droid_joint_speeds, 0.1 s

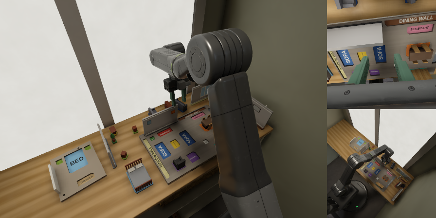R joints 10 48 60 -1 85 -6, 605 -171 176, -22 1 -98, -7 -100 0, 46. Torso joints 445. Base. Camera 123 221 731, 60 -38 -70, -55 -84 -2

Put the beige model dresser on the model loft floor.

[0.02, 0.39, -0.51, 0.04, -0.39, 0.01, 0.58, 0.000, 0.000, 0.000, 0.00]
